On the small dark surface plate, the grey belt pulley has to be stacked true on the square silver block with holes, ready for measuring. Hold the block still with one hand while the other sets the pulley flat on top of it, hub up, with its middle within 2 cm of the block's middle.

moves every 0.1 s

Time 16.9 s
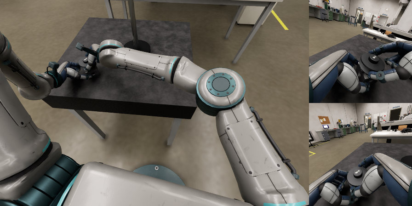C558 R429600367429570499492493599063t516508623i524586623m507585623r492529564l483531556e538560296 L423612364567561541553499415028t515488622i516423623m507467570r492471564l483469556e438514292

R502504499
R501503499
R500504499e501505501
R500504500
R501504500
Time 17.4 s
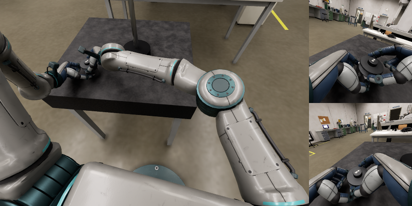C558 R429603367428570499492493599063t517508623i524586623m507585623r492529564l483531556e539562297 L423612364567562541553499415028t515488622i516423623m507467570r492471564l483469556e438514292

R500506500
R500499500t501537490m498481496 L500500500500500500500
hold
hold
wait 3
Rt500525496i499486500m500487498r500500499
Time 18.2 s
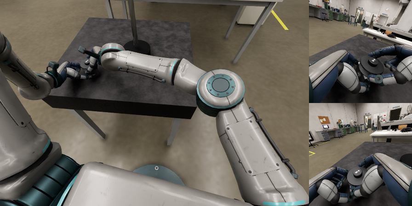C558 R429603367429570499492493599063t517508623i524586623m505585623r492529564l483531556e539562297 L423612364567562541553499415028t515488622i516422623m507467570r492471564l483469556e438514292

Rt500506500i500497500m500497500r500500499
Rt500498500i500502500m500502500r499500500l499500500
Rt500497500i500503500m500504500r499500500l499500500
Rt500494500i500505500m500506500r500500501l500500502
Rt499487499i500512498m500514500r500500503l501499506
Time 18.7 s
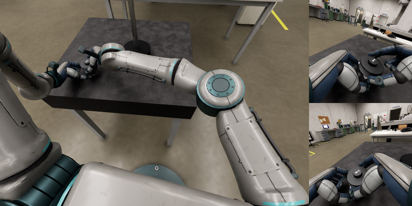C558 R429602367429570499492493599071t516503623i524590623m506589623r491528564l482531557e539562297 L423612364567562541553499415028t515488622i516422623m507467570r492471564l483469556e438514292

Rt499491499i500509498m500510500r500502509l501499508
Rt499496499m501506500l500500506
R501499500r500501504l500501504
R504496500r500501503l500501502
R510490499r500501503l500501502
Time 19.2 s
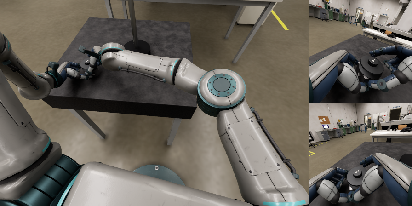C558 R430602367429570499492493599089t515495622i524599621m506599623r492530574l482531565e539561297 L423612364567561541553499415028t515488622i516422623m507467570r492471564l483469556e438514292

R517483499t500501500r500501503l500501502
R523476499r500501503l500501505
R528471497l500501505
R530469495e533484498
R531467494e533486497
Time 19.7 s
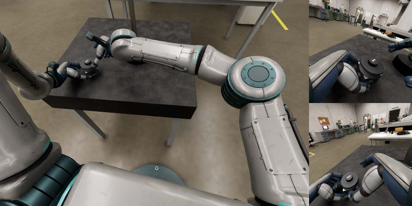C558 R442589366428570500492493599088t515496622i524599621m506599623r492532578l482532570e553552297 L423612364567561541553499415028t515488622i516422623m507467570r492471564l483469556e438514292

R529470494
R525473495 Lt501479495i502524496
R521477495
R515483496
R510488497
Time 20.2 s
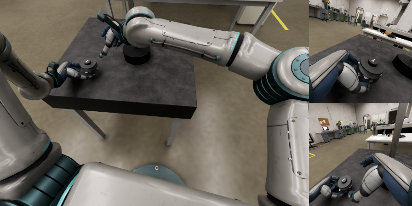C558 R455575363428570500492493599088t515496622i524599621m507599623r492532578l482532570e566546294 L423612364567562541553499415028t515488622i516422623m507467570r492471564l483469556e438514292

R505494499
hold
hold
hold
L498500501
L496500503
